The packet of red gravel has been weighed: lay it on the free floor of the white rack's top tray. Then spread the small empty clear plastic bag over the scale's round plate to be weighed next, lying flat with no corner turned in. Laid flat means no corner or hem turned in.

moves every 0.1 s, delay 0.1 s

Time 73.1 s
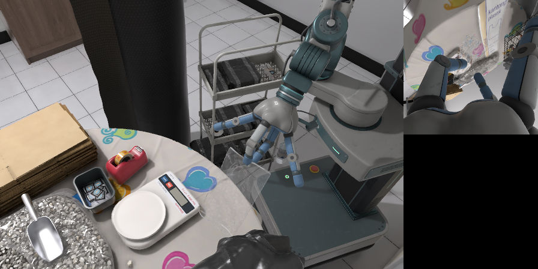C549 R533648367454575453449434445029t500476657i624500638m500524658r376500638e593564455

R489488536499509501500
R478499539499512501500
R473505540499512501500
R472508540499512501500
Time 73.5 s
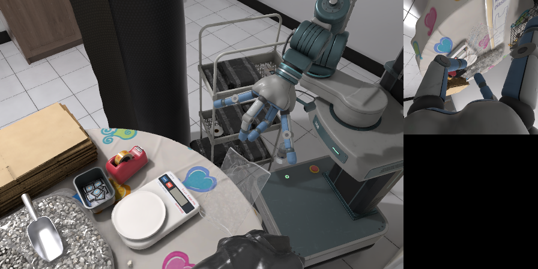C549 R527644382448574458443433452030t500476657i624500638m500524658r376500638e599565462

R471508539499512502500
R471508540499512502500e507498493
R471509539499512502500
R471513537499513502500
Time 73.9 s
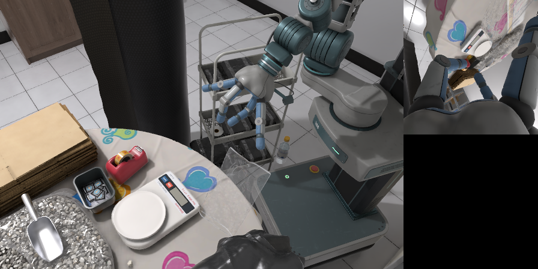C549 R514647399440572466437431464030t500476657i624500638m500524658r376500638e602564460

R468518530499514501500
R467527519499511501500
R469533507
R473538493
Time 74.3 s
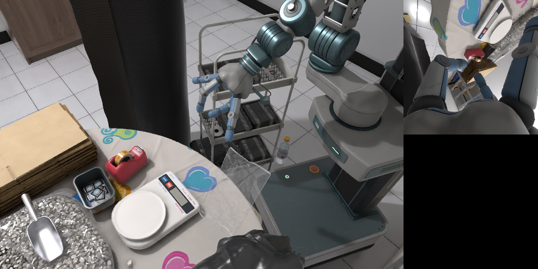C549 R501656410434571476434429476030t500476657i624500638m500524658r376500638e590565453

R477540484500501500500
R480540478
R480540475e459522467
R480539473e461524466
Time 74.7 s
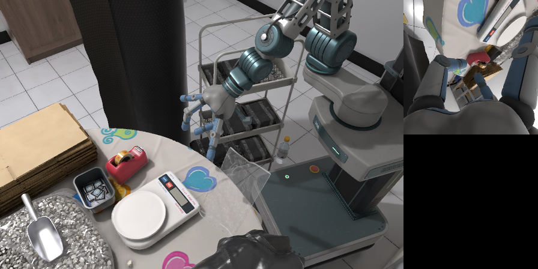C549 R491673404434571476433430476030t500476657i624500638m500524658r376500638e572572440

R482537471e465525466
R484531469e470524466
R487526470e477522470
R490518475e484517476
